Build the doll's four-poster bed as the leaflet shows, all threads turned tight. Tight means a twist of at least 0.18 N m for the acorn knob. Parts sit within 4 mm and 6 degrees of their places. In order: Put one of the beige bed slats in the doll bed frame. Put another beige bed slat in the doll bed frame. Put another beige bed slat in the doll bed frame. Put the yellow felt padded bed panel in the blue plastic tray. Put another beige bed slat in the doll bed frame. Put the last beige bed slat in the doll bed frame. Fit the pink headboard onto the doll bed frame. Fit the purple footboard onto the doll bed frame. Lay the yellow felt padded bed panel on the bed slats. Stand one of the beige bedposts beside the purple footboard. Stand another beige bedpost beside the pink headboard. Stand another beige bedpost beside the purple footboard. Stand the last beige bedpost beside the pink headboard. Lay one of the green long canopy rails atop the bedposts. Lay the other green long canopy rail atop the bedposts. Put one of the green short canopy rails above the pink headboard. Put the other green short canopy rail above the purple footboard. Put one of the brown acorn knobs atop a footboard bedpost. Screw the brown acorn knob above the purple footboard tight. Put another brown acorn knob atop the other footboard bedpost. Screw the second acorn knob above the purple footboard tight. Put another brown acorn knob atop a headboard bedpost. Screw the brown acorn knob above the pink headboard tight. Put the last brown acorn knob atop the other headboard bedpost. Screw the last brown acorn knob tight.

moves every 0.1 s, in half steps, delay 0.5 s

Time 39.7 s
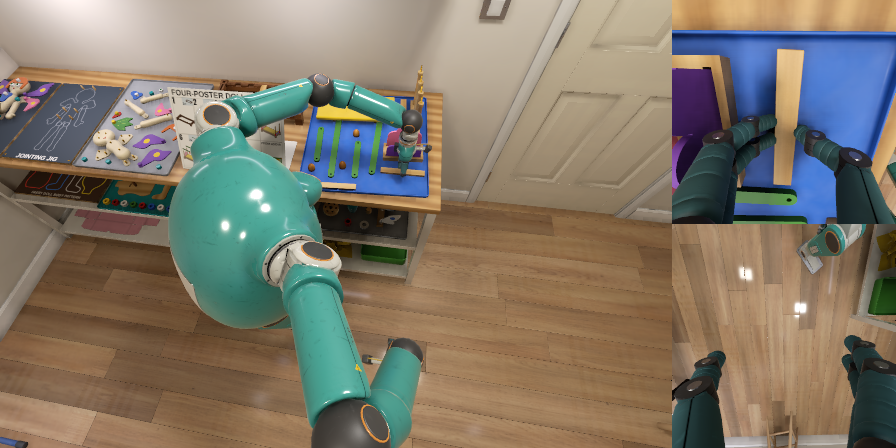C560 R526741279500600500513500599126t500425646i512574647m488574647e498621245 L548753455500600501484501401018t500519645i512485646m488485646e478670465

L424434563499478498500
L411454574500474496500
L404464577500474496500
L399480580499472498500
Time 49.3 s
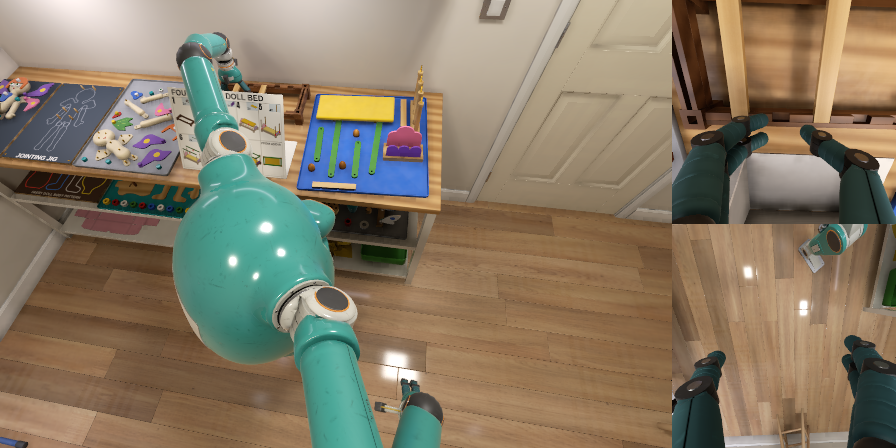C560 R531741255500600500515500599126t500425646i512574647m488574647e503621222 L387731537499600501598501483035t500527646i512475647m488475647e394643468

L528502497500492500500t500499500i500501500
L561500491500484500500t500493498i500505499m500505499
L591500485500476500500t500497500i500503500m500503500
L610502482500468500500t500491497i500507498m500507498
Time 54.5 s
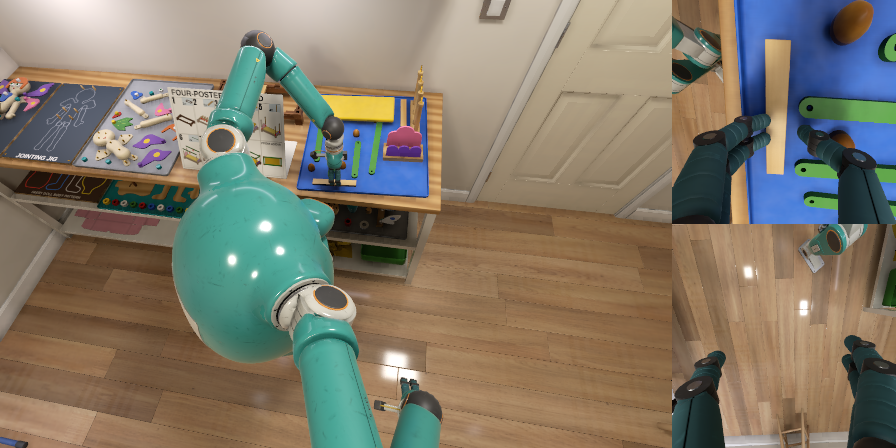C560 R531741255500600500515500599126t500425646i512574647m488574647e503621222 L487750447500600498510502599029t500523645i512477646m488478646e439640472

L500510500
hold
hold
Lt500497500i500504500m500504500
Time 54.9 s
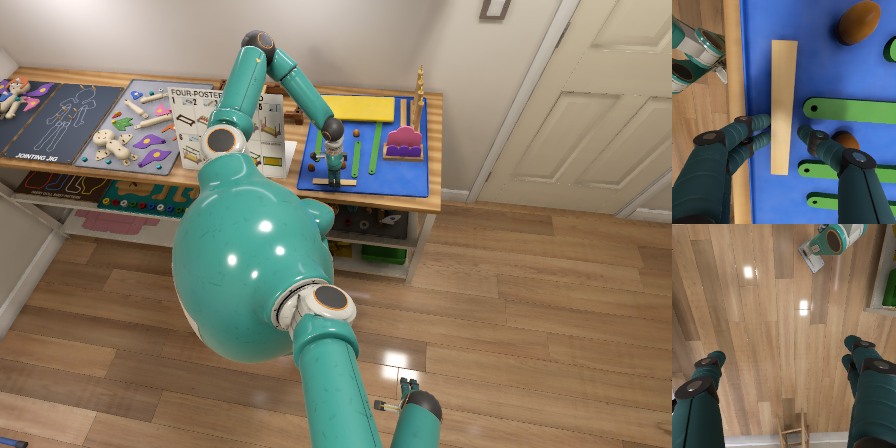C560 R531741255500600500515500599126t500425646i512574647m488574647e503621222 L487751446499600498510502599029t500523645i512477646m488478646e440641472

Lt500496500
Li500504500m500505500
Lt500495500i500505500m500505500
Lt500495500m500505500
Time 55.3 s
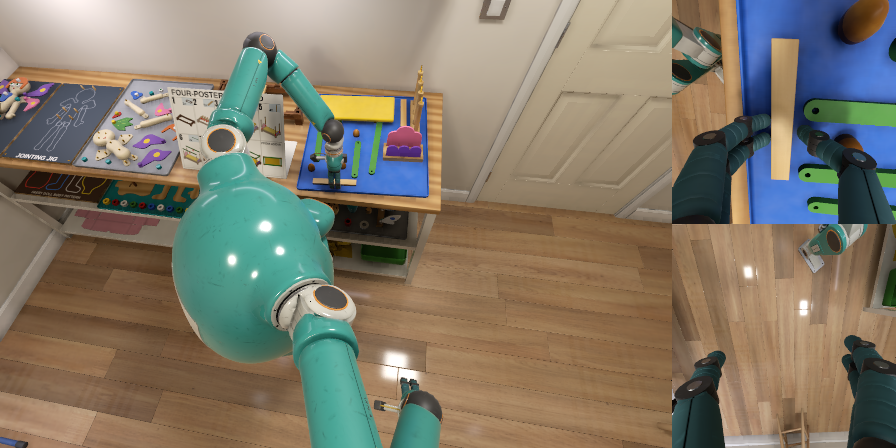C560 R531741255500600500515500599126t500425646i512574647m488574647e503621222 L487752446499600498510502599028t500523645i512477646m488478646e440641472

Lt500499500i500505500m500505500
Lt500494498i500503499m500503499
Lt500484494i500510496m500510496
Lt500474488i500517492m500517492
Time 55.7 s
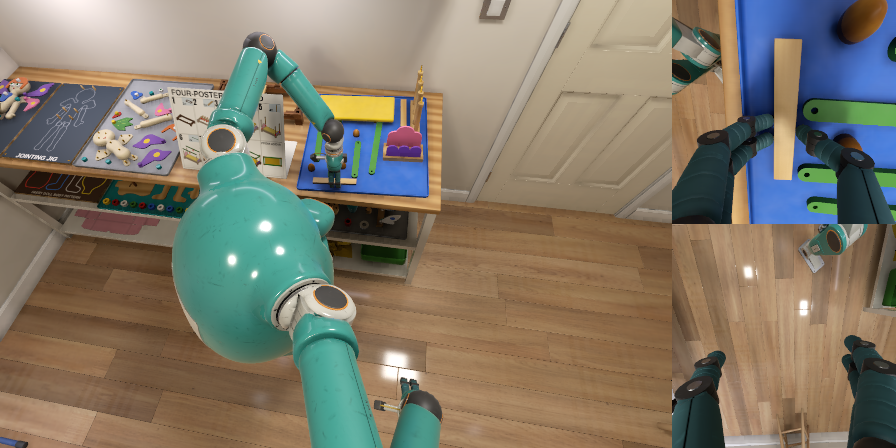C560 R531741255500600500515500599126t500425646i512574647m488574647e503621222 L487752446500600499510501599023t500521646i512481646m488482647e440641472

Lt500473487i500518492m500519492
Lt500473487i500519492m500519492
hold
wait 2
L500476500
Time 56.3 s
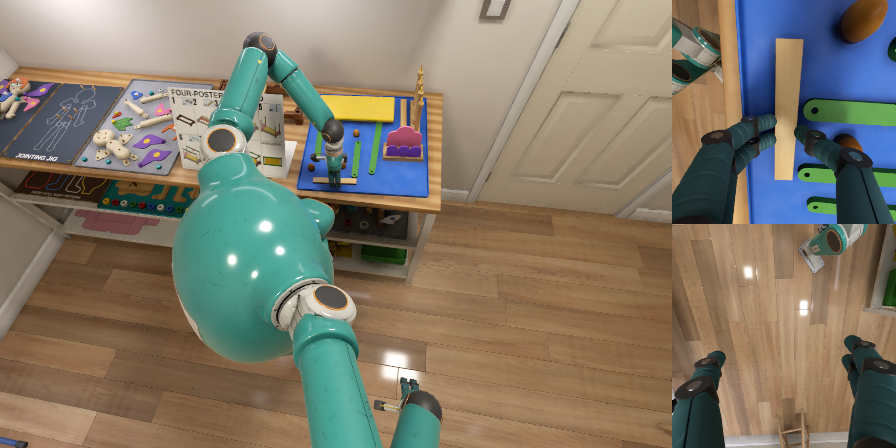C560 R531741255500600500515500599126t500425646i512574647m488574647e503621222 L487752446500600498510502599018t500519645i512484646m488485646e441641472

L500448500
L500418500
L500404500e458448492
L500408500
L500426500
L500458500
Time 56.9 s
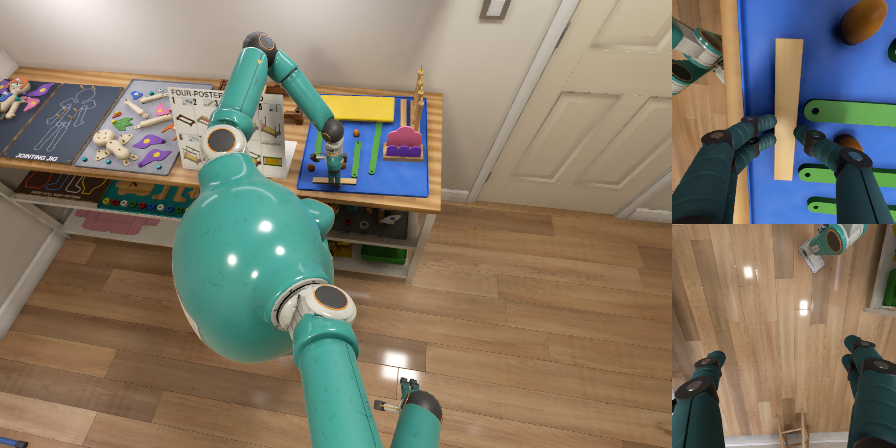C560 R531741255500600500515500599126t500425646i512574647m488574647e503621222 L487749446500600498510502599018t500519645i512484646m488485646e438639472

hold
hold
hold
B501501500
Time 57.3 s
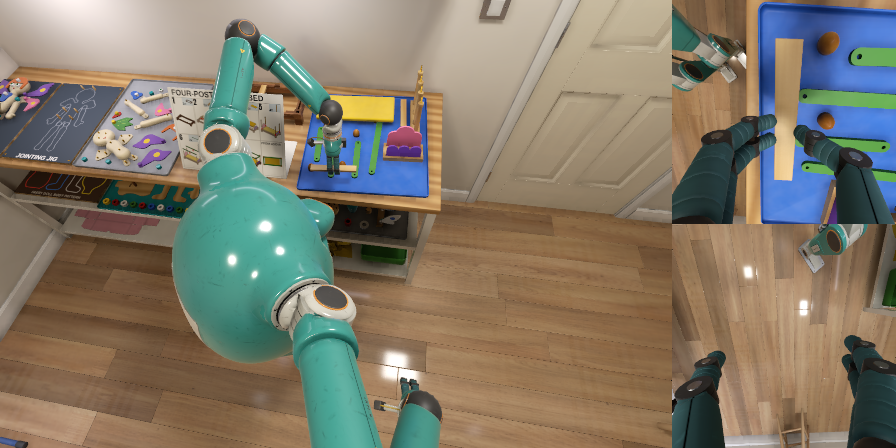C560 R531741255500600500515500599126t500425646i512574647m488574647e503621222 L487730446500600498510502599018t500519645i512484646m488485646e429629471

L500500500502502499500 B508505500
B521512500
B534518501
L505506509 B540522501
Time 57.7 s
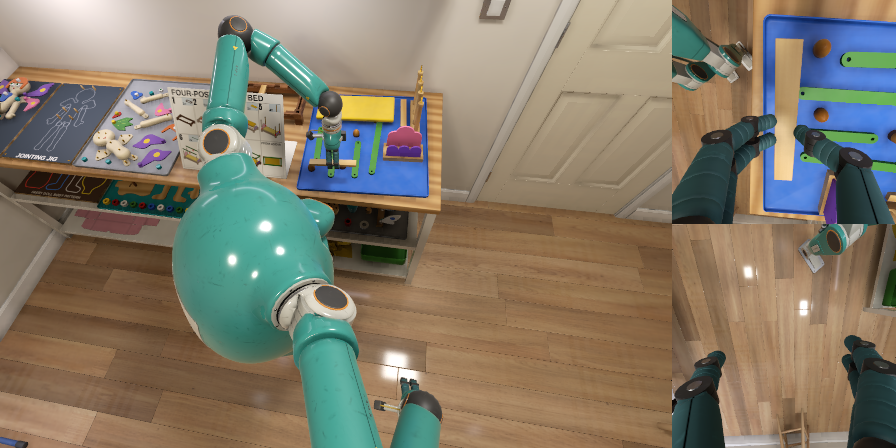C560 R531741255500600500515500599126t500425646i512574647m488574647e503621222 L487726446500600498510502599018t500519645i512484646m488485646e428629470

B537520500
B526514500
B511506500
hold
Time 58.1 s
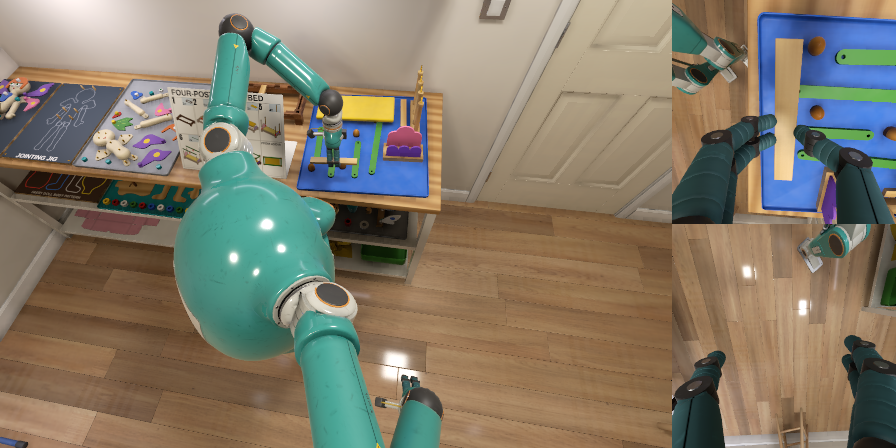C560 R534741260500600500515500599126t500425646i512574647m488574647e507621230 L490726451500600499511501599018t500519645i512484646m488485646e432629478

hold
hold
hold
hold
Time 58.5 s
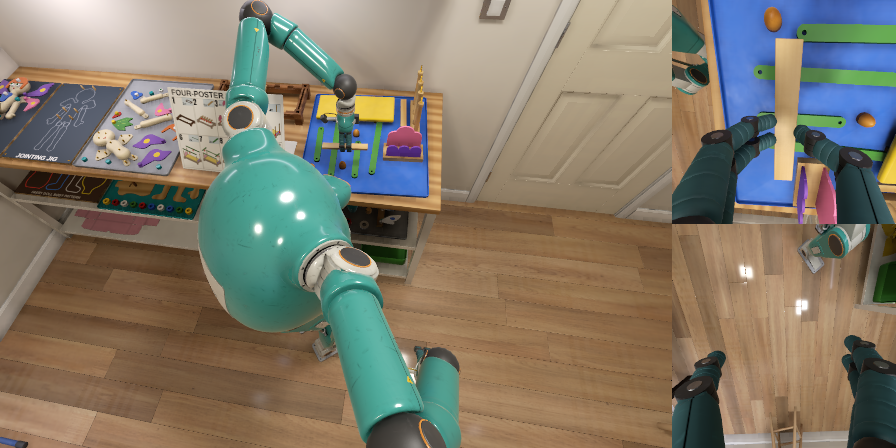C560 R543741276499600499515501599126t500425646i512574647m488574647e514621242 L499727466500600498511502599018t500519645i512484646m488485646e439629490

hold
hold
L482500523499510498500
L464502548501520497500
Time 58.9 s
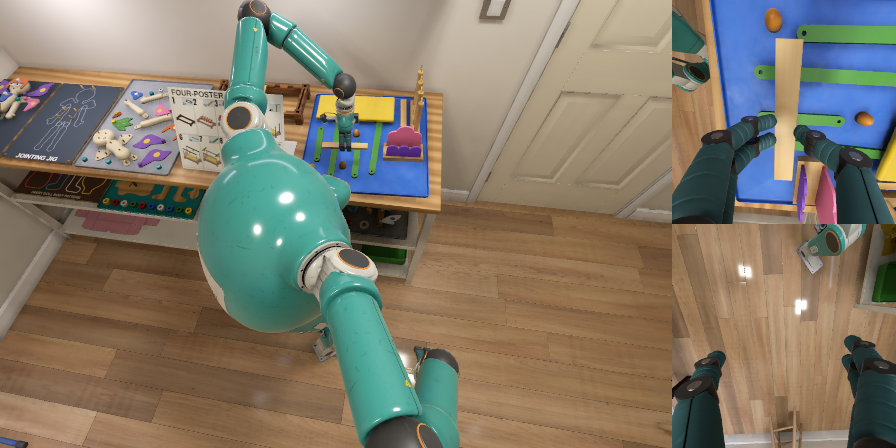C560 R542741274500600500515500599126t500425646i512574647m488574647e514621241 L498726465500600499511501599018t500519645i512484646m488485646e439629489

L442504570503528496500
L431502585502536495500
L424502593502538495500
L421502592504540494500t500475488m500520491
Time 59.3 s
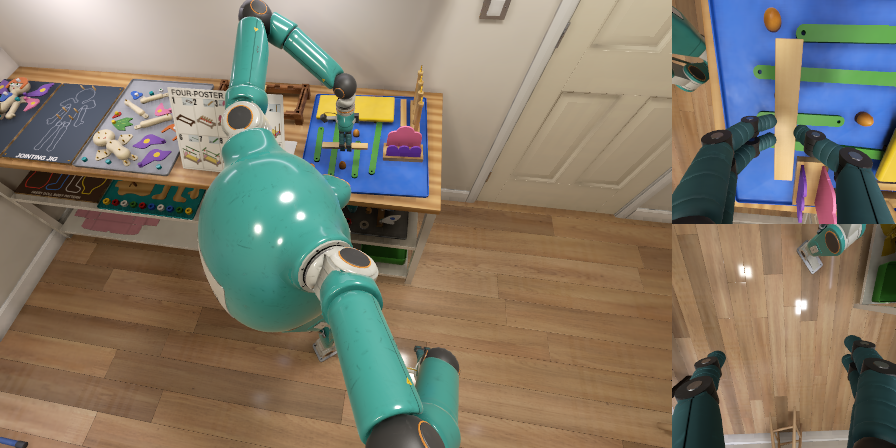C560 R542741274500600500515500599126t500425646i512574647m488574647e514621241 L498726465500600499512501599018t500519645i512484646m488485646e436629490

L420502590504542495500
L419504587504542495500
L415504584504542495500
L412504583504542495500
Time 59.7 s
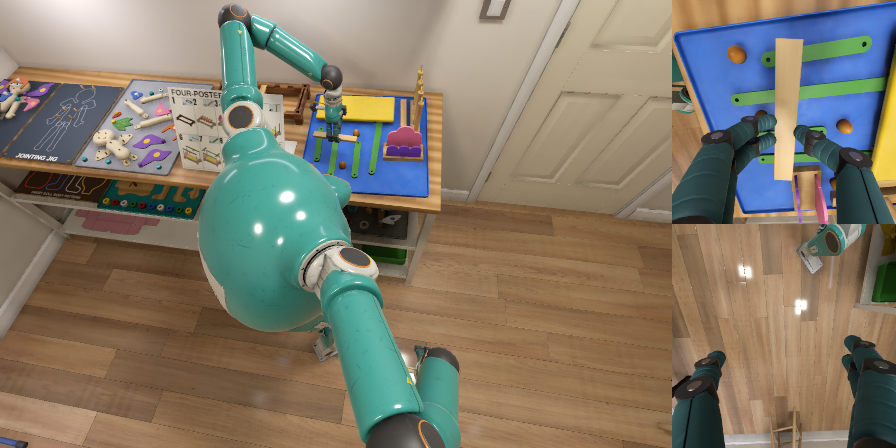C560 R542741274500600500515500599126t500425646i512574647m488574647e514621241 L484727481503600499534500594018t500519645i512484646m488485646e415633488

L411504580506542495500
L407506577506542495500
L403508574507540496500e463510476
L402508573507540496500
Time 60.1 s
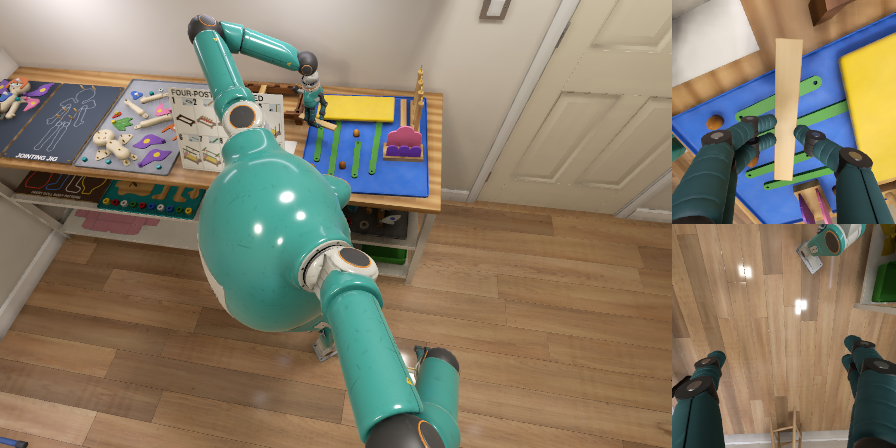C560 R543741274500600500515500599126t500425646i512574647m488574647e514621241 L466728501507600500560496580018t500519645i512484646m488485646e397635481

L403508570506542495500
L401508569507542496500e499496498
L400508567509542495500e512488505
L401510565509542495500e523488515
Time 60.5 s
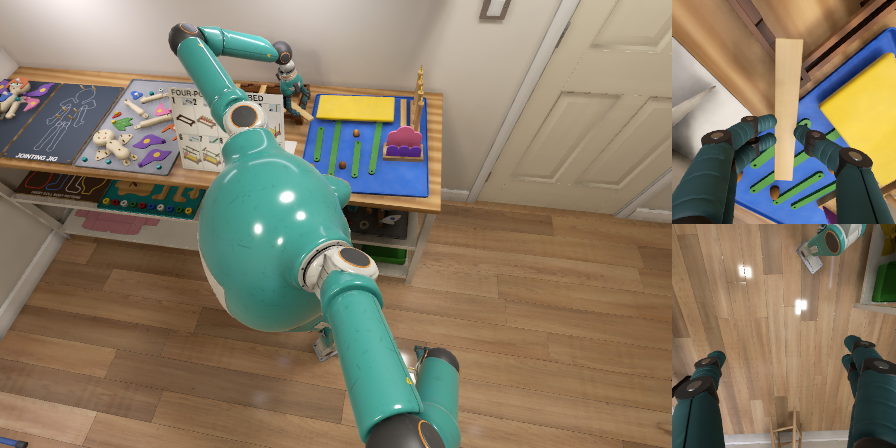C560 R543741274500600500515500599126t500425646i512574647m488574647e514621241 L446729518510599500581491558018t500519645i512484646m488485646e388636475

L396510560509540495500e532496524
L396510556509538495500e541506533
L407512548507534496500
L424508541507528496500
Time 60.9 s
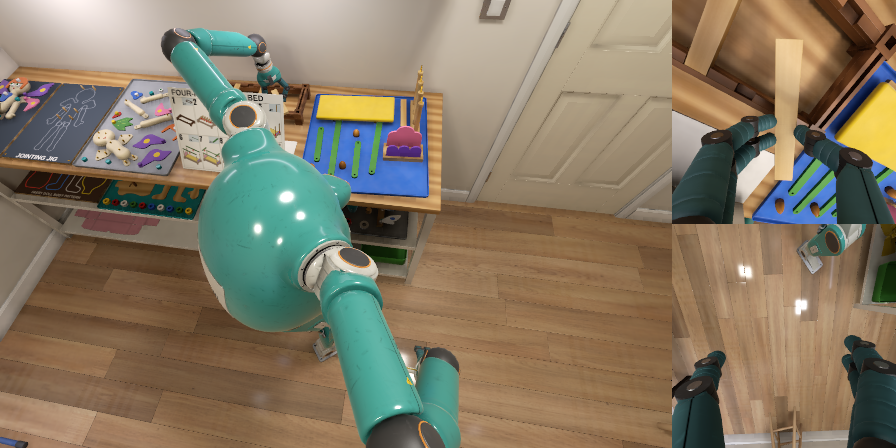C560 R542741274500600500515500599126t500425646i512574647m488574647e514621241 L424730533514599501594486531018t500519645i512484646m488485646e387636474

L435510536508524498500
L449514528508518498500e527552527
L467520519505512497500e512554519
L481514507502506499500e503534505
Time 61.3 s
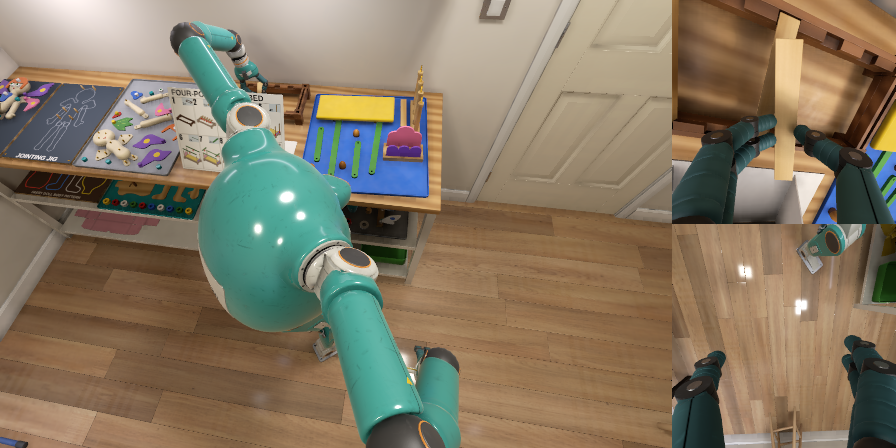C560 R543741274500600500515500599126t500425646i512574647m488574647e514621241 L402732545518598502598482502018t500519645i512484646m488485646e396637481

L495502503e499508503
hold
hold
hold
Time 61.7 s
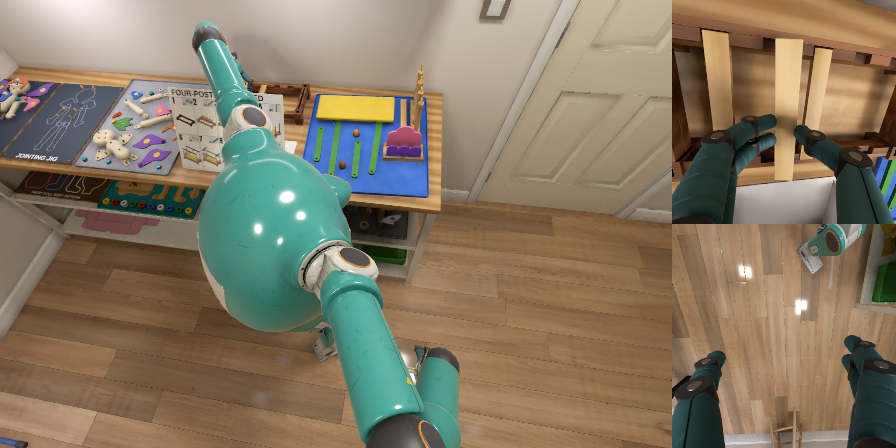C560 R542742274499600500515501599126t500425646i512574647m488574647e514621241 L389735552520598503597481485018t500519645i512484646m488485646e403648487

L500502504
L501504506502502499500
L502508504
L500510500
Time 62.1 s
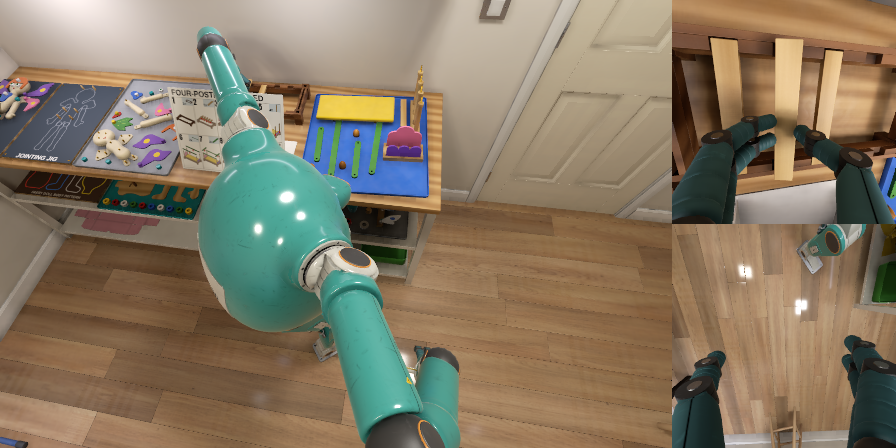C560 R543741274500600500515500599126t500425646i512574647m488574647e514621241 L388736552520598503597481483018t500519645i512484646m488485646e403649487

L501510497
L501508497498500501500e493506499
L499506498496500500500
L497504499492500502500
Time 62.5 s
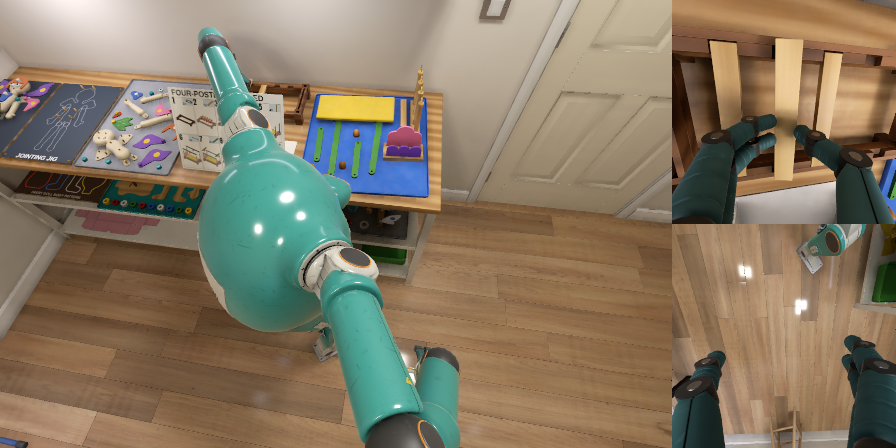C560 R543741274500600500515500599126t500425646i512574647m488574647e514621241 L388737553520598504596481482018t500519645i512484646m488485646e403651488

L499506503492500502500
L499504503494500501500
L498502501
L496502500500500504500
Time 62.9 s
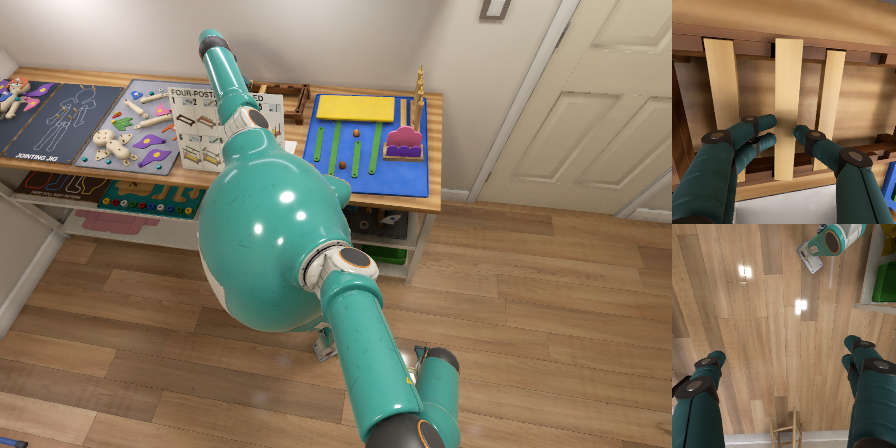C560 R543741274500600500515500599126t500425646i512574647m488574647e514621241 L388738553520598503596481482018t500519645i512484646m488485646e402653488

L500504500503500514500
L504508500503500523500
L506510499502500526500e499456494
L506508499503500523500
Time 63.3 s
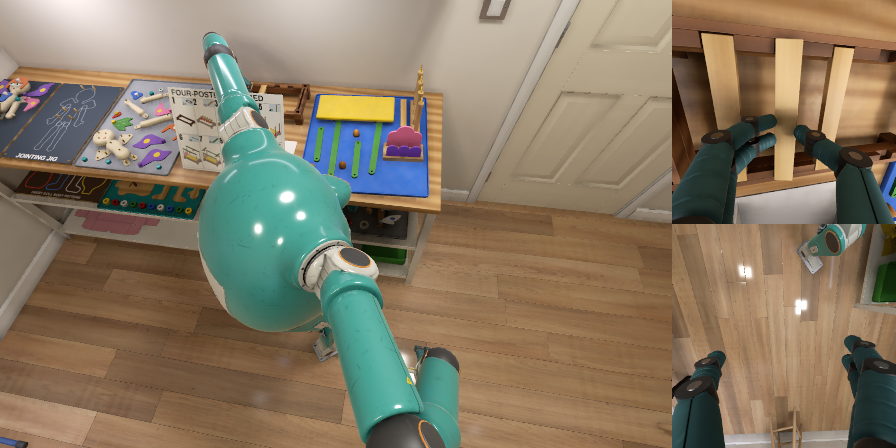C560 R543741274500600500515500599126t500425646i512574647m488574647e514621241 L388739553519598498597480483018t500519645i512484646m488485646e404659489

L504504500503500514500
hold
hold
Lt500476489i500518492
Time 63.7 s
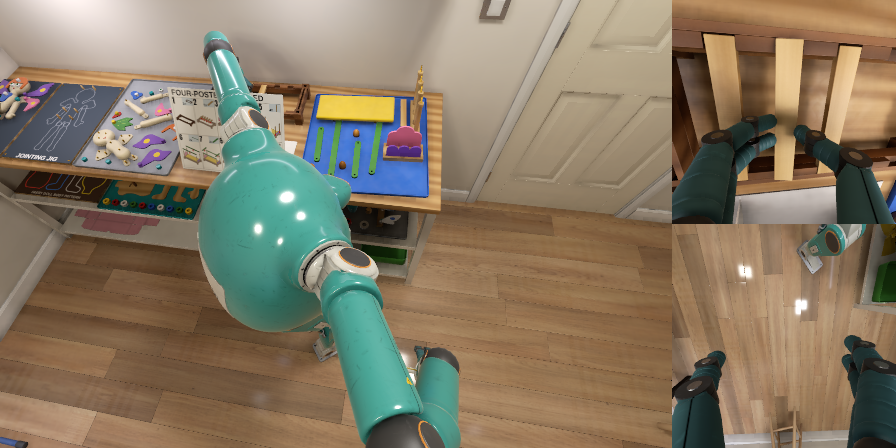C560 R543741274500600500515500599126t500425646i512574647m488574647e514621241 L388741553508600499598492483018t500519645i512484646m488485646e405651488

Lt500488496i500509497m500509497
Lt500501500i500500501m500500501
L503502501t500502500i500498500m500498500
Lt500503500i500497500m500497500
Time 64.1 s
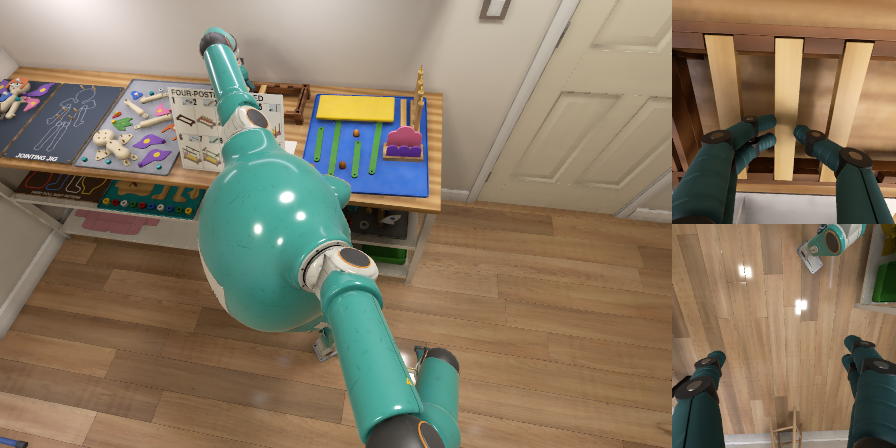C560 R543741274500600500515500599126t500425646i512574647m488574647e514621241 L388741553499600501599501483018t500519645i512484646m488485646e405649488

Lt500503499i500496499m500496499
Lt500505500i500493500m500493500
Lt500503500
hold
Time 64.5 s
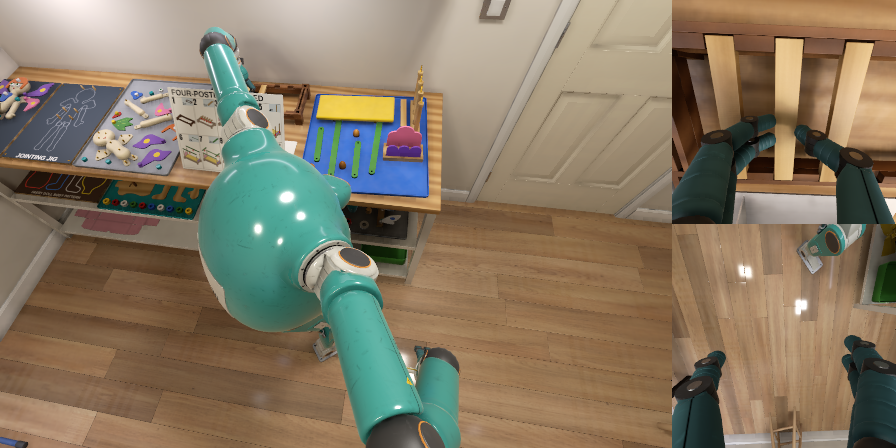C560 R543741274500600500515500599126t500425646i512574647m488574647e514621241 L388741553499600501599501483021t500521645i512483647m488483647e405649488

hold
L500498500
hold
L502496499
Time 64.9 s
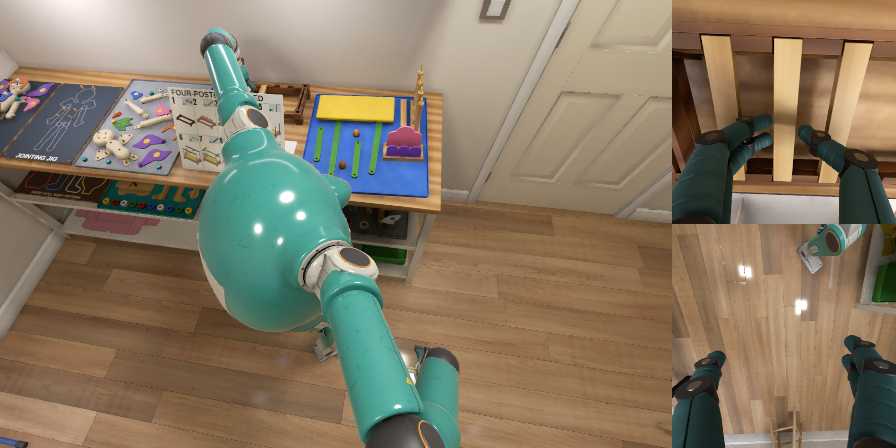C560 R543741274500600500515500599126t500425646i512574647m488574647e514621241 L389741553499600500599501483031t500525645i512477646m488477646e405649488

L500486500
L497472499
L497474499
L498486501
hold
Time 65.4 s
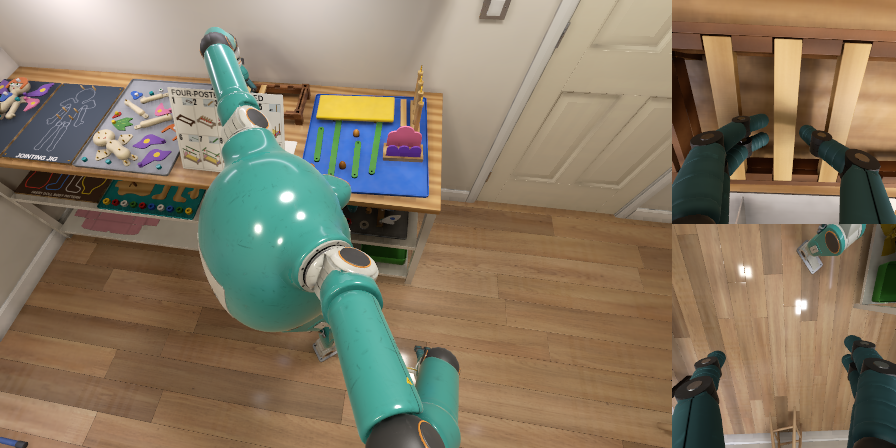C560 R543741274500600500515500599126t500425646i512574647m488574647e514621241 L389741553499600500599501483033t500526645i512475646m488476647e405648488

hold
hold
hold
L499500498
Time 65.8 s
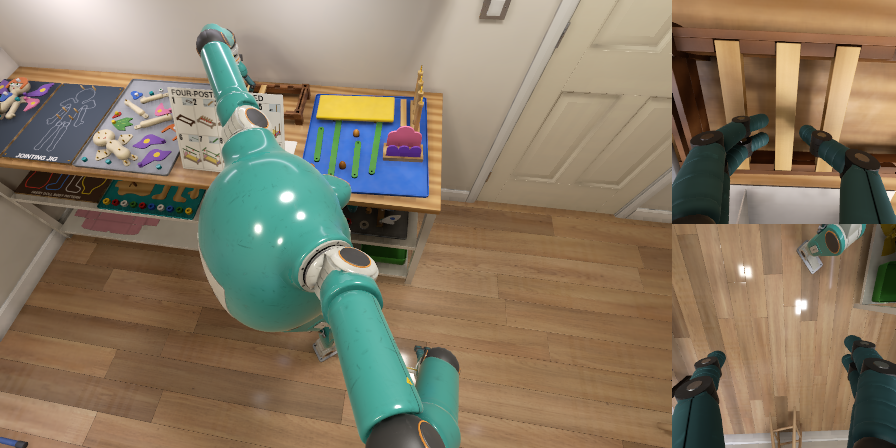C560 R543741274500600500515500599126t500425646i512574647m488574647e514621241 L388736553499600500599501483033t500526645i512475646m488476647e403646487

L501500497
hold
L500500500
hold
hold
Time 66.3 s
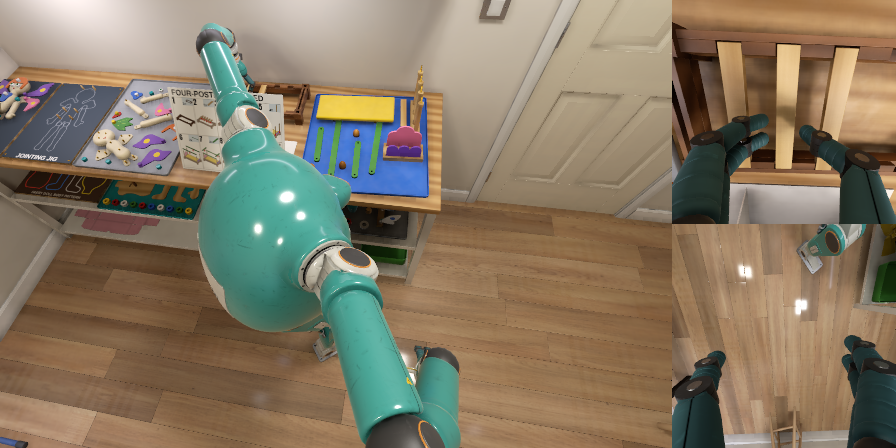C560 R543741274500600500515500599126t500425646i512574647m488574647e514621241 L388736553499600500599501483033t500526645i512475646m488476647e403646487

Lt500501501i500499501m500498501
Lt500514503i500486503m500486503
Lt500541501i500460501m500463501
Lt500562489i500440491m500440491
Lt500560480i500441484m500443485
Lt500542479i500456480m500457482
Li500476485m500474485
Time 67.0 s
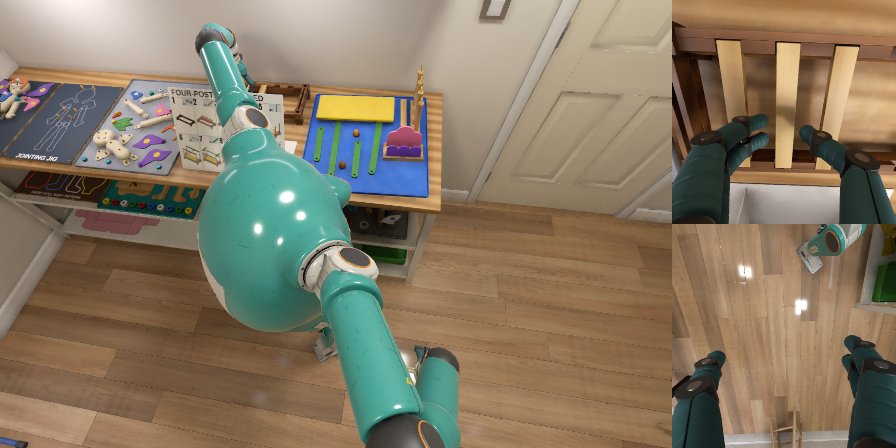C560 R543741274500600500515500599126t500425646i512574647m488574647e514621241 L388736553499600500599501483035t500526646i512474647m488475647e403645487

Lt500508493
Lt500505495
Lt500502497m500498498
L506500499500498500500t500496503i500506503m500506503
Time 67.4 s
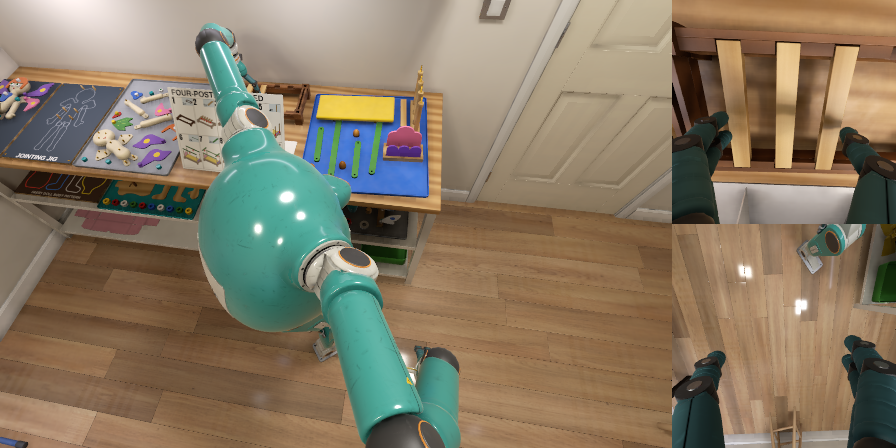C560 R543741274500600500515500599126t500425646i512574647m488574647e514621241 L388736553499600500599501483126t500593633i512409637m488411638e403645487

L529496496500484500500t500488510i500513509m500513508
L559494492500466500500i500513508
L590494487500448500500t500490508i500505503m500510506
L612494485500436500500t500496503i500503501m500503501
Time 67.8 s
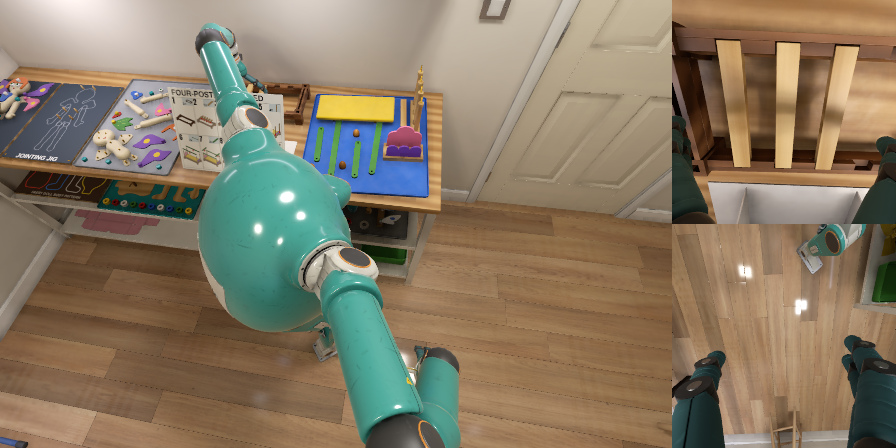C560 R543741274500600500515500599126t500425646i512574647m488574647e514621241 L388736553499600500599501483126t500601626i512399629m488398629e403645487

L621492485500432500500t500501500i500502502m500503502
L620494483498430501500t500495502i500508504m500506503
L618496484498428501500t500499501i500502501m500502501
L621496485500428500500t500491505i500506503m500506503
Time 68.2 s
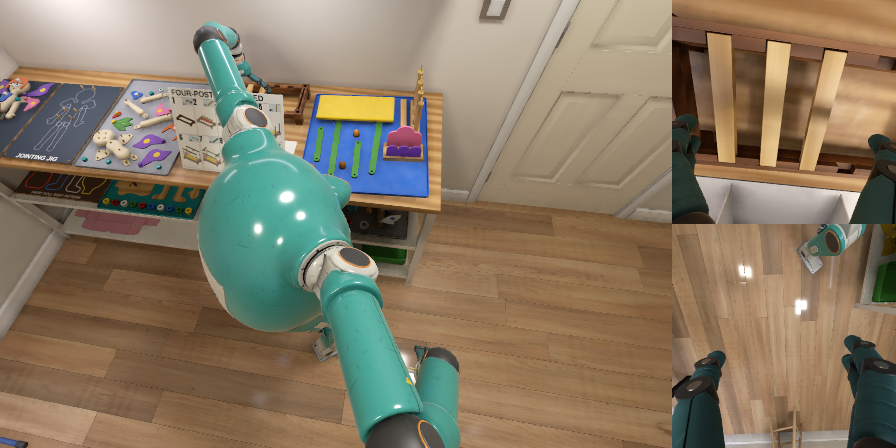C560 R542741274500600500515500599126t500425646i512574647m488574647e514621241 L397736552499600500600501501126t500592634i512410637m488409636e402641485

L620496483500428500500t500501500i500498499m500498499
L620498483499428498500t500496502i500504502m500504502e552500518
L620498483499428498500t500504498i500497499m500497499
L616496485499430498500
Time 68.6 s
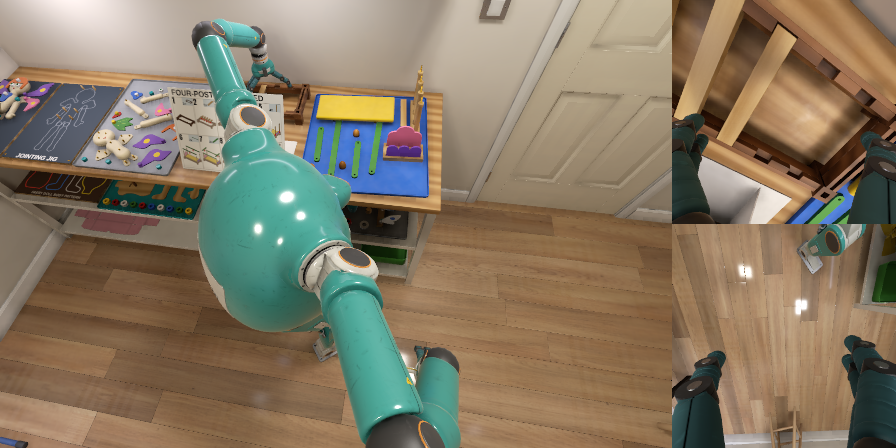C560 R543741274500600500515500599126t500425646i512574647m488574647e514621241 L423735548499600500587501550126t500588637i512414639m488414639e405640486

L600500485498440501500
L578498489500454500500
L543498496500474500500
hold
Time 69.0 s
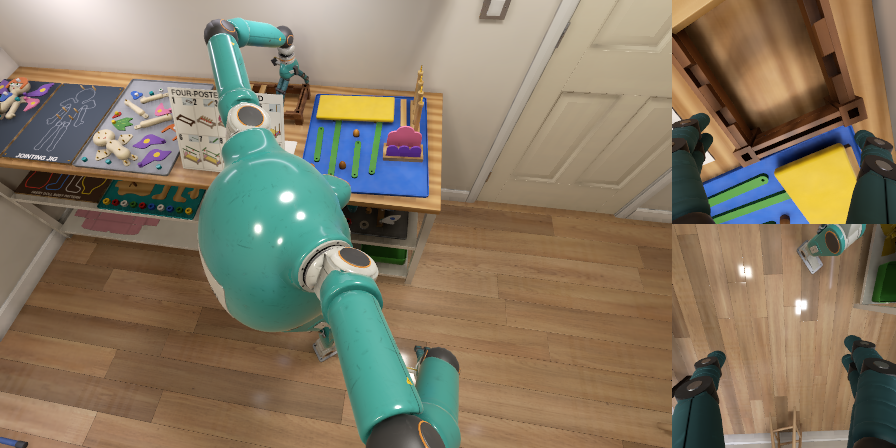C560 R543741275500600500515500599126t500425646i512574647m488574647e514621241 L449734545500600500549500587126t500585639i512416640m488416640e416640490

L500500500499498498500
hold
hold
B501499500
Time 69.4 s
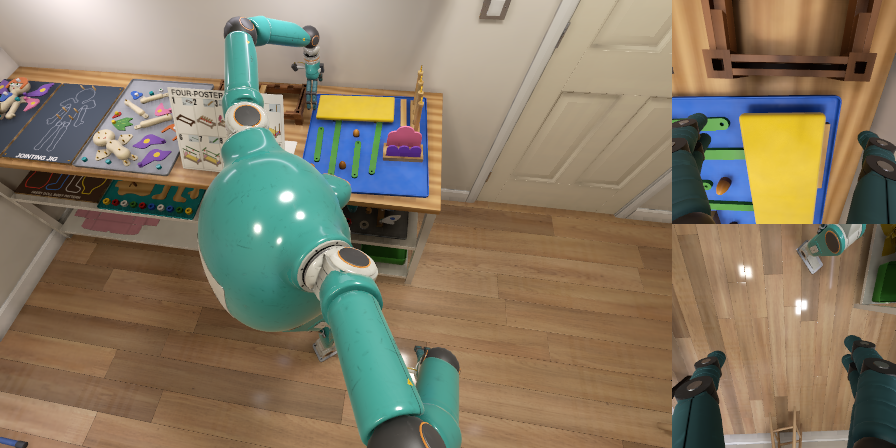C560 R543741274500600500515500599126t500425646i512574647m488574647e514621241 L470734543499600500511500599126t500588637i512413639m488413639e426641492

B506495500
B515488500
B525480500
B533474500
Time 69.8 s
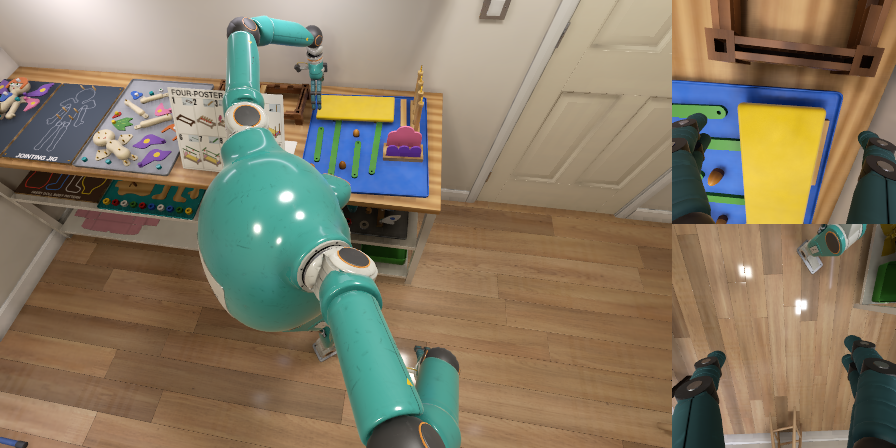C560 R543741274500600500515500599126t500425646i512574647m488574647e514621241 L470734543500600500510500600126t500588637i512413639m488413639e426642492

B538470499
B539469499
B537470500
B532474500
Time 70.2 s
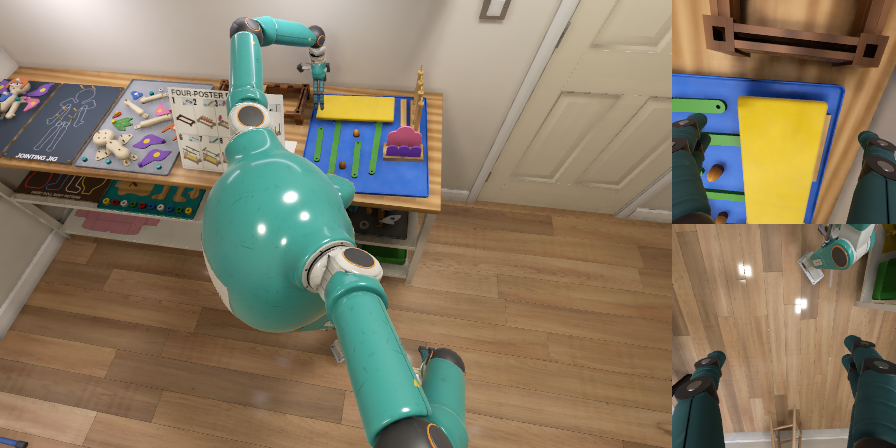C560 R549741273500600500515500599126t500425646i512574647m488574647e522621240 L476734542501600500510500600126t500588637i512413639m488413639e433642491

B525480500
B515488500
B506496500
hold
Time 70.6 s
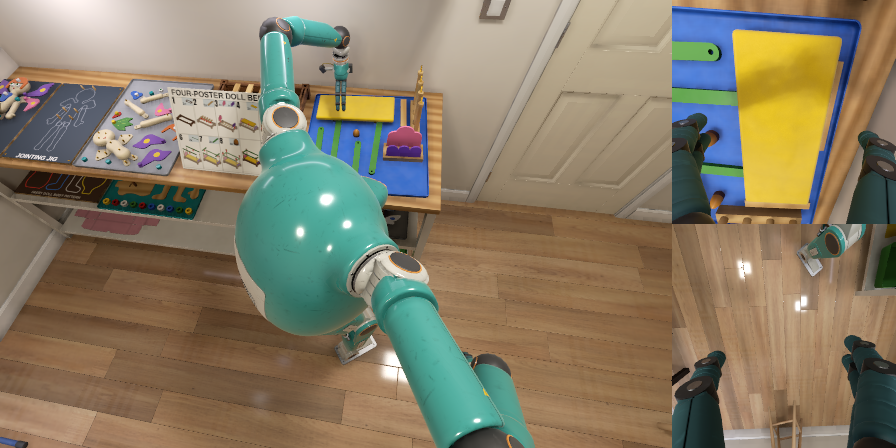C560 R571741271500600500515500599126t500425646i512574647m488574647e543621237 L499734539500600500510500599126t500588637i512413639m488413639e455642489

hold
hold
hold
hold
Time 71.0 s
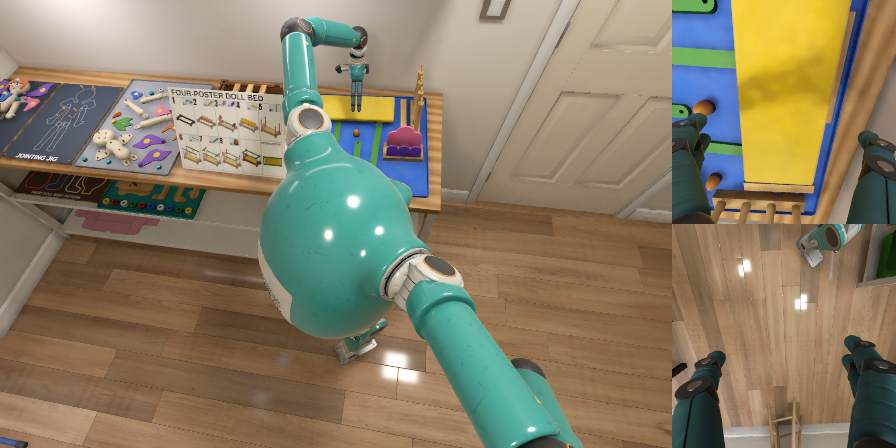C560 R581742269499600500515500599126t500425646i512574647m488574647e552621236 L509734538500600500510500599126t500588637i512413639m488413639e464642487

hold
L498502501
L495510498
L492520497
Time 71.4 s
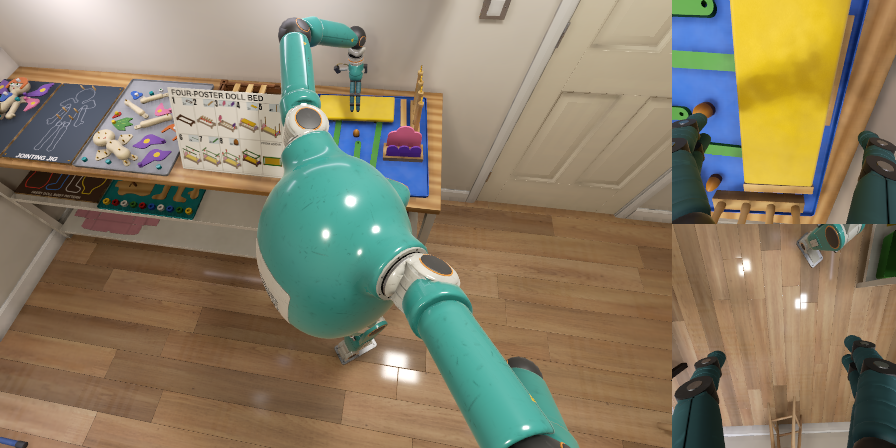C560 R580741269500600500515500599126t500425646i512574647m488574647e552621236 L508734538500600500510500599126t500588637i512413639m488413639e464642488

L493526499
L496526500
L499518498
hold
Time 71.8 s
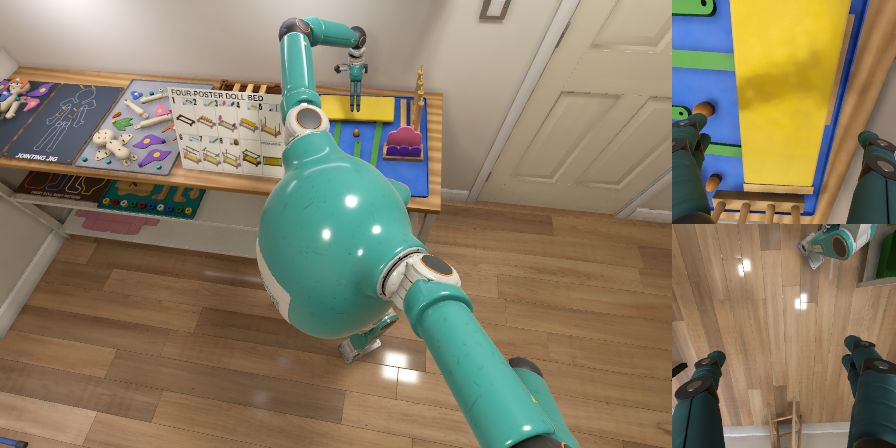C560 R580741270500600500515500599126t500425646i512574647m488574647e552621236 L507735538500600500510500599126t500588637i512413639m488413639e464642488

L500500500
hold
L500502500
L500518500
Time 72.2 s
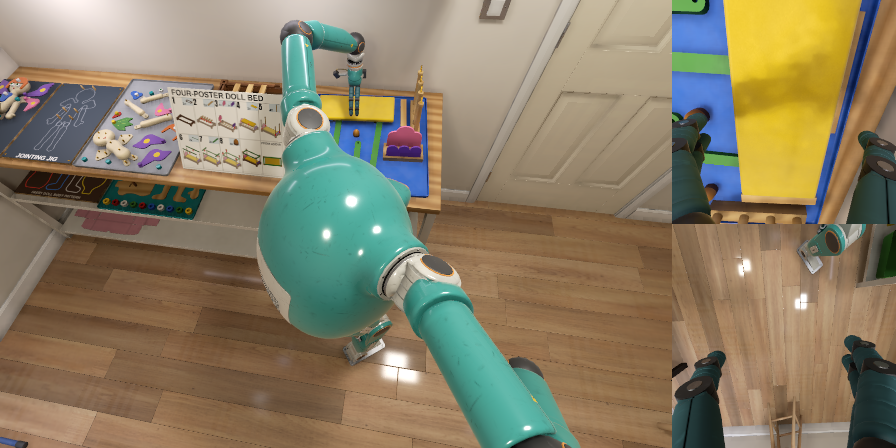C560 R580741270500600500515500599126t500425646i512574647m488574647e552621236 L506740537500600500510500599126t500588637i512413639m488413639e465644488

L498534501
L498540501
L498534501
L498520501
L500508500
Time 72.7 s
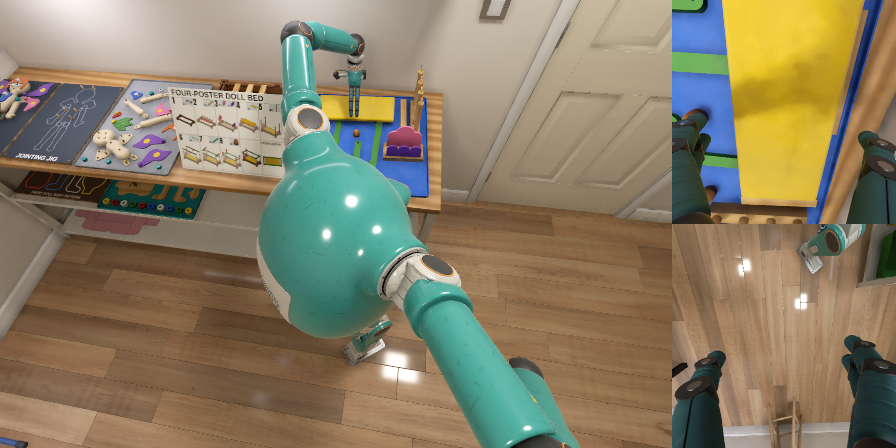C560 R580741269500600500515500599126t500425646i512574647m488574647e552621236 L506741537500600500510500599126t500588637i512413639m488413639e465645488

hold
hold
Lt500495503i500505503m500504503
Lt500494504i500506504m500505504
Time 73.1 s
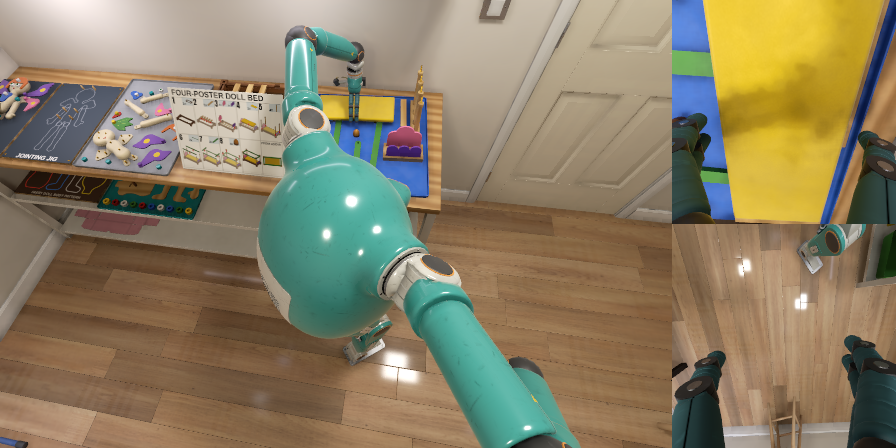C560 R580741270500600500515500599126t500425646i512574647m488574647e552621236 L506748538500600500510500599126t500588637i512413639m488413639e467648489

Lm500506504
Lt500496503i500505503m500506504
Lt500496503i500505503m500507504
Lt500496502i500505503m500507503
Lt500495503i500505503m500507503
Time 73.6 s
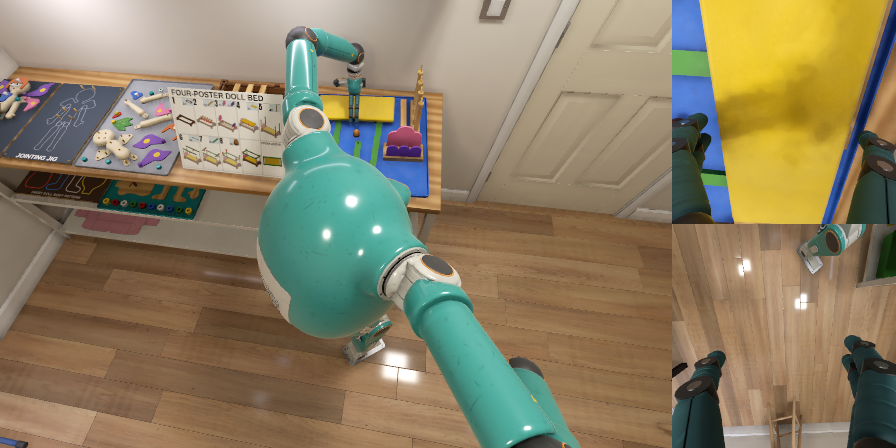C560 R580741269500600500515500599126t500425646i512574647m488574647e552621236 L506748538500600500510500599126t500585639i512416641m488415641e467648489

Lt500498501i500505502m500502501
Lt500501499i500501500
Lt500497501i500503501m500503501
Lt500493503i500504502m500506502
